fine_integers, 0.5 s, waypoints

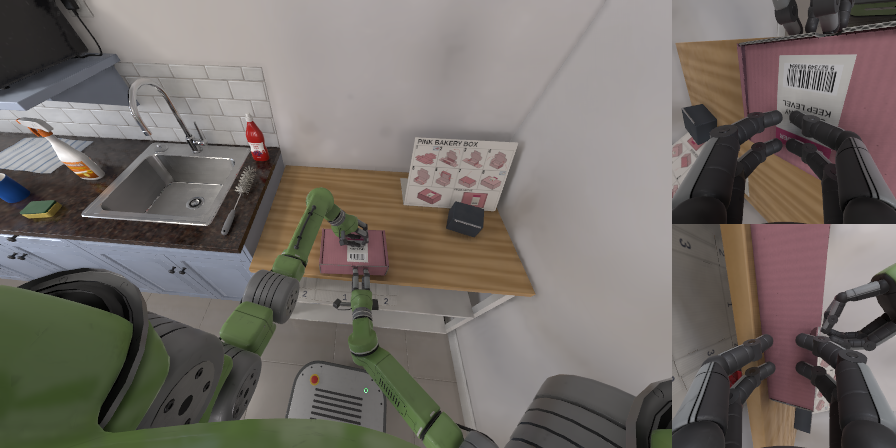R 458 -12 838, 94 13 -31, 31 4 95, 24, tips 18 -19 146, 18 21 146, -18 21 146, -18 -19 147. L 577 0 895, 9 -56 -82, -12 81 -57, 7, tips 18 13 145, 18 -10 144, -18 -9 144, -18 10 144. Base. Camera 107 13 1600, 59 10 -80, 17 -99 0
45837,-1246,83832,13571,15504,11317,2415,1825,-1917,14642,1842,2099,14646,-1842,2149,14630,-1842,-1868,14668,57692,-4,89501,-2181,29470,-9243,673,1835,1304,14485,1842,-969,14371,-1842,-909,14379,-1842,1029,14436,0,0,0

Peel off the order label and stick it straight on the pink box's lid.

46625,-1108,83832,13582,15504,11318,2410,1825,-1931,14702,1842,1975,14719,-1842,1958,14709,-1842,-2015,14681,53322,-561,89501,-2163,29474,-9296,1928,1835,1804,14685,1842,-1769,14671,-1842,-1808,14679,-1842,1829,14636,65,-20,-2
